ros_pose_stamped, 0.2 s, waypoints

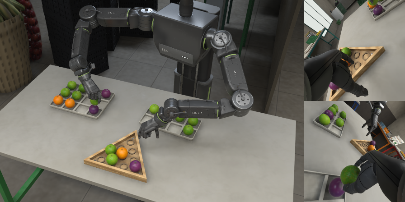R 442 -274 107, 0 0 -100, 22 98 0, 32, tips 13 8 105, 13 67 105, 5 38 53, -8 35 48, -18 34 44. L 492 87 90, 1 0 -100, -60 80 0, 47, tips 13 2 105, 13 -80 106, 5 -36 62, -8 -34 56, -18 -33 50. Base. Camera 1379 689 1191, -64 -42 -64, -56 83 1
right_pose: {position: {x: 0.4423, y: -0.2739, z: 0.1070}, orientation: {x: -0.112, y: -0.994, z: 0.001, w: 0.001}}
right_gripper: {position: 0.0315}
right_thumb: {thumb_x: 0.0128, thumb_y: 0.0080, thumb_z: 0.1048}
right_index: {index_x: 0.0127, index_y: 0.0667, index_z: 0.1051}
right_middle: {middle_x: 0.0050, middle_y: 0.0377, middle_z: 0.0531}
right_ring: {ring_x: -0.0081, ring_y: 0.0347, ring_z: 0.0480}
right_little: {little_x: -0.0180, little_y: 0.0341, little_z: 0.0436}
left_pose: {position: {x: 0.4918, y: 0.0874, z: 0.0903}, orientation: {x: -0.314, y: 0.949, z: 0.001, w: 0.004}}
left_gripper: {position: 0.0475}
left_thumb: {thumb_x: 0.0125, thumb_y: 0.0020, thumb_z: 0.1047}
left_index: {index_x: 0.0128, index_y: -0.0802, index_z: 0.1056}
left_middle: {middle_x: 0.0053, middle_y: -0.0361, middle_z: 0.0620}
left_ring: {ring_x: -0.0085, ring_y: -0.0339, ring_z: 0.0555}
left_little: {little_x: -0.0181, little_y: -0.0330, little_z: 0.0500}
base: {forward: 0.0000, left: 0.0000, turn_left: 0.000}

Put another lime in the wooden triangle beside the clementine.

right_pose: {position: {x: 0.4702, y: -0.2145, z: 0.1143}, orientation: {x: -0.099, y: -0.995, z: 0.001, w: 0.001}}
right_gripper: {position: 0.0168}
right_thumb: {thumb_x: 0.0134, thumb_y: 0.0191, thumb_z: 0.1041}
right_index: {index_x: 0.0136, index_y: 0.0558, index_z: 0.1036}
right_middle: {middle_x: 0.0050, middle_y: 0.0383, middle_z: 0.0523}
right_ring: {ring_x: -0.0081, ring_y: 0.0345, ring_z: 0.0481}
right_little: {little_x: -0.0179, little_y: 0.0348, little_z: 0.0429}
left_pose: {position: {x: 0.4491, y: 0.0782, z: 0.0857}, orientation: {x: -0.319, y: 0.948, z: 0.001, w: 0.000}}
left_gripper: {position: 0.0478}
left_thumb: {thumb_x: 0.0125, thumb_y: 0.0021, thumb_z: 0.1046}
left_index: {index_x: 0.0128, index_y: -0.0804, index_z: 0.1056}
left_middle: {middle_x: 0.0053, middle_y: -0.0361, middle_z: 0.0621}
left_little: {little_x: -0.0179, little_y: -0.0330, little_z: 0.0501}
base: {forward: -0.0001, left: -0.0002, turn_left: 0.000}
